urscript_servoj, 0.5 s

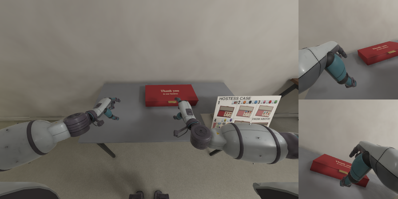R joints 60 66 -94 138 -34 -71 111, 530 -177 201, 64 17 -75, 77 -8 63, 68, tips 21 -2 153, 21 118 154, 9 54 93. L joints 25 74 -47 136 -2 -39 95, 523 211 198, 35 -40 -84, -93 -2 -38, 68, tips 21 2 153, 21 -118 155, 9 -54 93. Torso joints 554. Base. Head 0 48. Camera 127 0 732, 67 0 -74, 0 -100 0
servoj([1.0522, 1.1559, -1.6489, 2.4146, -0.5849, -1.2335, 1.9319]) # right
rq_move(110) # right
set_thumb([0.021, -0.002, 0.153]) # right
set_index([0.021, 0.118, 0.154]) # right
set_middle([0.009, 0.054, 0.093]) # right
servoj([0.4400, 1.2944, -0.8142, 2.3731, -0.0315, -0.6797, 1.6653]) # left
rq_move(110) # left
set_thumb([0.021, 0.002, 0.153]) # left
set_index([0.021, -0.118, 0.155]) # left
set_middle([0.009, -0.054, 0.093]) # left
set_torso([0.554])
set_base([0.000, 0.000, 0.0000])
set_head([0.0004, 0.8367])

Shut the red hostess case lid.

servoj([1.0794, 1.1850, -1.6305, 2.4886, -0.4681, -1.2359, 1.8850]) # right
rq_move(111) # right
servoj([0.4380, 1.2920, -0.8172, 2.3698, -0.0313, -0.6792, 1.6638]) # left
set_index([0.021, -0.117, 0.155]) # left
set_middle([0.009, -0.054, 0.092]) # left
set_torso([0.555])
set_head([0.0020, 0.8364])
